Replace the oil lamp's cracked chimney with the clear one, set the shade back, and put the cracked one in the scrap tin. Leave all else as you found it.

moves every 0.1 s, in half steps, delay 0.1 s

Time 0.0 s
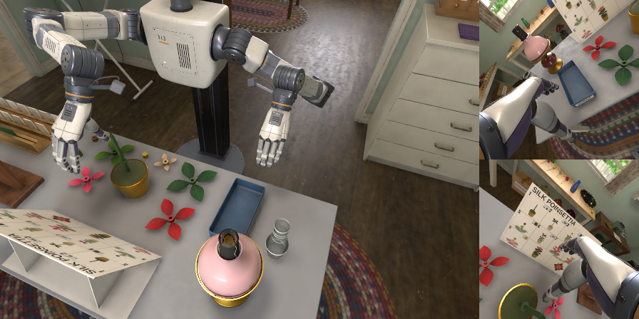C550 R405642370500600500465500406096t515488623i521606624m504606625r487607622l472604602e358602455 L522668399500600500535500594096t515512623i521394624m504394625r487393622l472396602e575667473

hold
R500498500 L500496500
R500488500e500488500 L500488500e500488500
R500476500e500476500 L500478500e499476502
R500466500e500464500 L500466500e499466502
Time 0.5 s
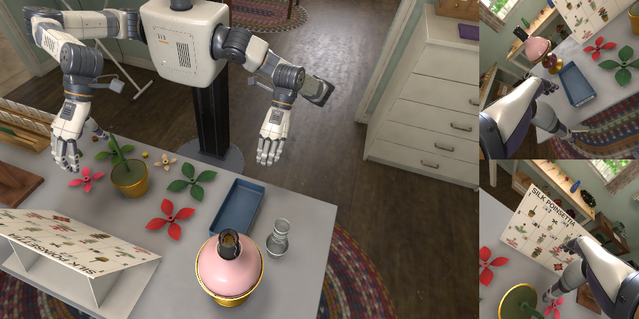C550 R405640370500600500465500406096t515488623i521606624m504606625r487607622l472604602e358601455 L522666399500600500535500594096t515512623i521394624m504394625r487393622l472396602e575666473

R500458500e500458500 L500456500e501458498
R500448500e502454501 L500448500e503452495
R500448500e502456501 L500450500e503454495
R500458500e500460500 L500460500e500460500
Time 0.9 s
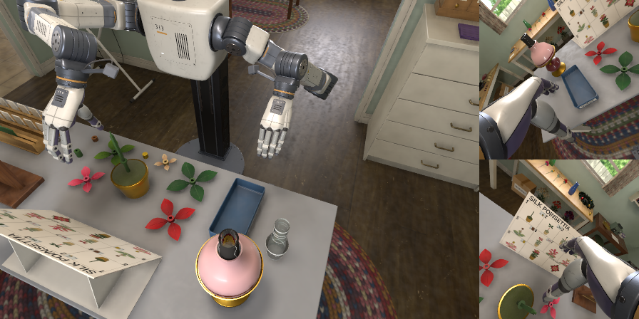C550 R405630370500600500465500406096t515488623i521606624m504606625r487607622l472604602e358592456 L522656399500600500536500593096t515512623i521394624m504394625r487393622l472396602e575657472

R500458500e500458500 L500458500e500460500
R500460500e500458500 L500460500e499460502
R500460500e500458500 L500460500e499458502
R500458500e500458500 L500460500e499458502
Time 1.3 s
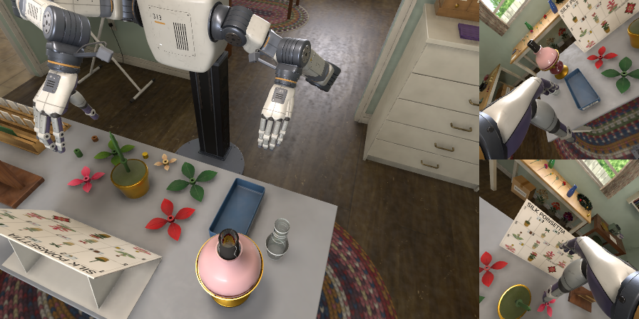C550 R405621370500600500465500406096t515488623i521606624m504606625r487607622l472604602e358583456 L522647399500600500535500594096t515512623i521394624m504394625r487393622l472396602e575648472

R500458500e500458500 L500458500e500458500
R500458500e500458500 L500458500e500458500
R500458500e500458500 L500458500e500458500
R500458500e500458500 L500458500e500458500
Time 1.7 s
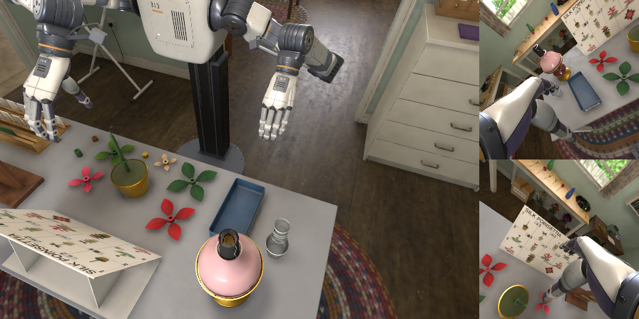C550 R405612370500600500465500406096t515488623i521606624m504606625r487607622l472604602e358574456 L522638399500600500535500594096t515512623i521394624m504394625r487393622l472396602e575639472

R500458500e500458500 L500458500e500458500
R500458500e500458500 L500458500e500458500
R500458500e500458500 L500458500e500458500
R500458500e500458500 L500458500e500458500
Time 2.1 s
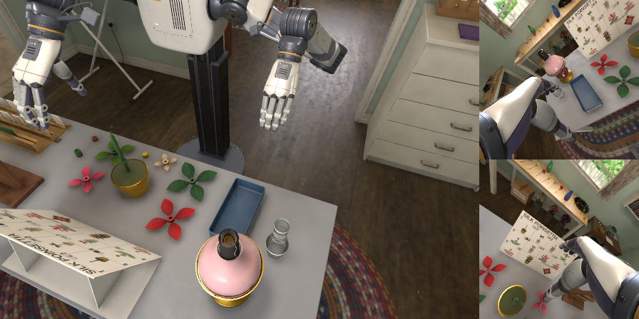C550 R405603370500600500465500406096t515488623i521606624m504606625r487607622l472604602e358565456 L522629399500600500535500594096t515512623i521394624m504394625r487393622l472396602e575629472

R500462500e500460500 L500462500e499460502
R500468500e498462499 L500468500e499464506
R500480500e498472499 L500480500e498474508
R500492500 L500492500
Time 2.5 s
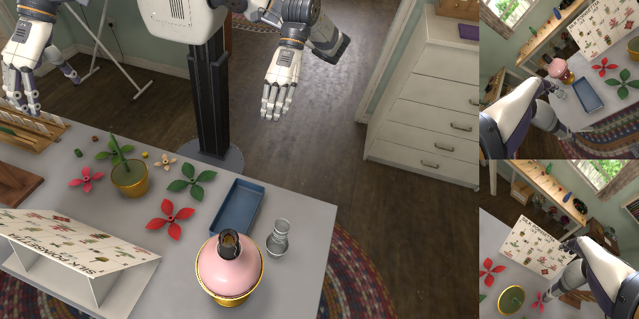C550 R405595370500600500465500406096t515488623i521606624m504606625r487607622l472604602e358556456 L522621399500600500535500594096t515512623i521394624m504394625r487393622l472396602e575621473

hold
hold
hold
hold
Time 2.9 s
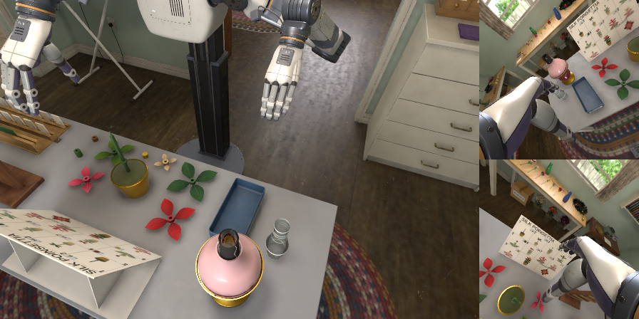C550 R405595370500600500465500406096t515488623i521606624m504606625r487607622l472604602e358554455 L522621399500600500535500594096t515512623i521394624m504394625r487393622l472396602e575619473

hold
B500507508
B500520522
B500534537
B501546550
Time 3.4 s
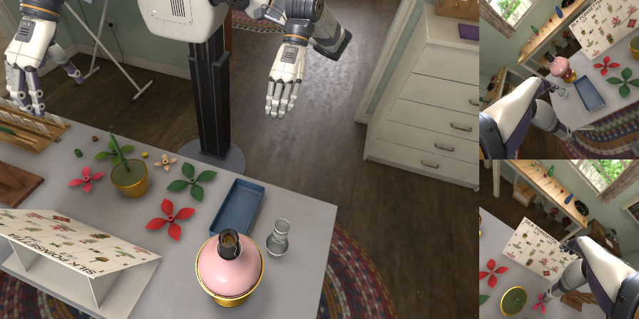C550 R411594368501600500467500406096t515488623i521606624m504606625r487607622l472604602e363554451 L528620401501600500533500595096t515512623i521394624m504394625r487393622l472396602e580619476

B504554559
B506558565
B508556565
B511550559
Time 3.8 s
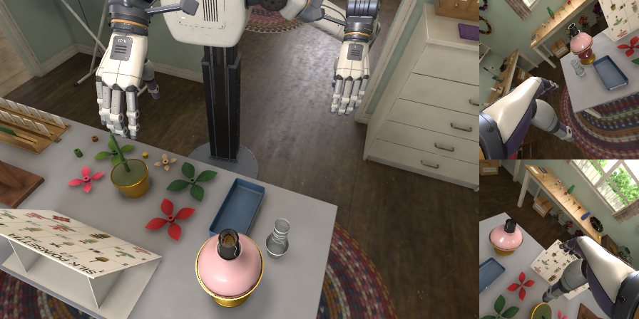C550 R462595354500600500484500401096t515488623i521606624m504606625r487607622l472604602e398554429 L571621406500600500516500599096t515512623i521394624m504394625r487393622l472396602e607620490

B511541549
B508529535
B505515520
L487492504
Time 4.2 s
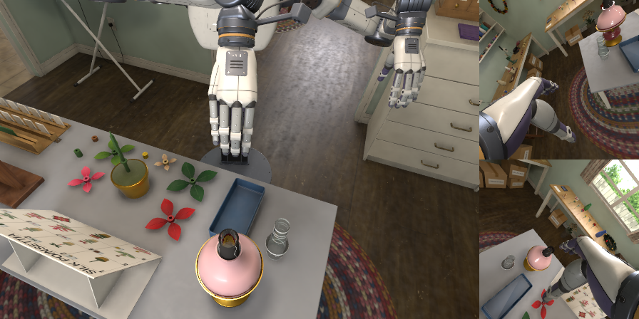C550 R506595346499600500499500400096t515488623i521606624m504606625r487607622l472604602e430554411 L605621415499600500501500600096t515512623i521394624m504394625r487393622l472396602e627620503

hold
hold
hold
hold
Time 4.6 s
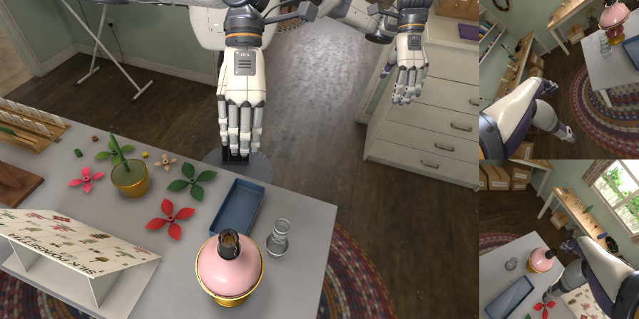C550 R505594347500600500500500400096t515488623i521606624m504606625r487607622l472604602e432554410 L605620416500600500500500600096t515512623i521394624m504394625r487393622l472396602e628619504

hold
R500500500
hold
hold
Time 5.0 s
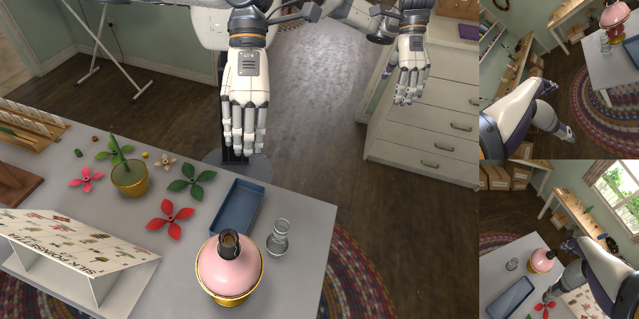C550 R507595347500600500501500400096t515488623i521606624m504606625r487607622l472604602e432554410 L606620416500600500500500600096t515512623i521394624m504394625r487393622l472396602e628619504

hold
E493503
E471513
E439528
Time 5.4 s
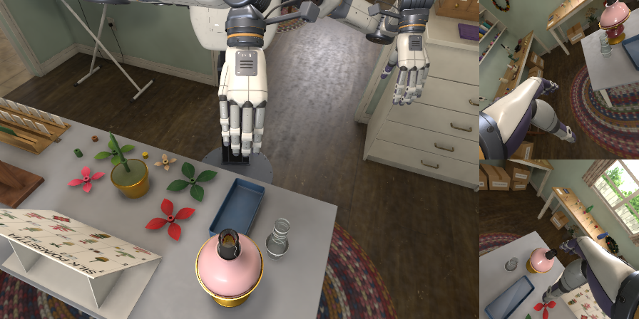C550 R507594347500600500501500400096t515488623i521606624m504606625r487607622l472604602e432554410 L606620416500600500500500600096t515512623i521394624m504394625r487393622l472396602e628619504

E406543
E384553
E380555
E393549
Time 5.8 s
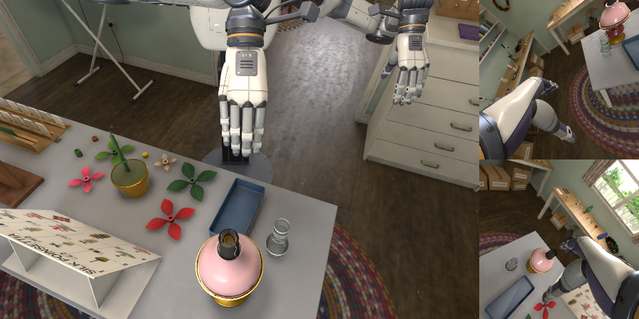C550 R507594347500600500501500400096t515488623i521606624m504606625r487607622l472604602e432554410 L606620416500600500500500600096t515512623i521394624m504394625r487393622l472396602e628619504

E422536
hold
hold
hold
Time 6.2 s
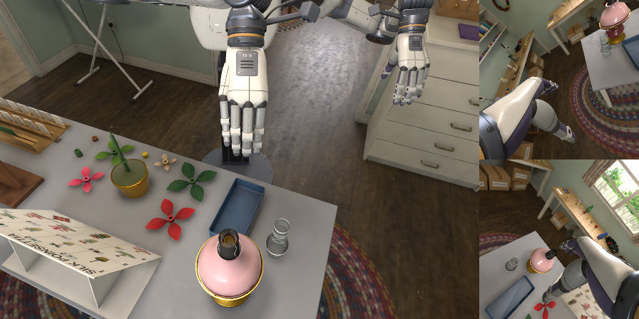C550 R507594347500600500501500400096t515488623i521606624m504606625r487607622l472604602e432554410 L606620416500600500500500600096t515512623i521394624m504394625r487393622l472396602e628619504

hold
hold
hold
hold
R497510488t500510501i500490501m500489500r500489500l500492504
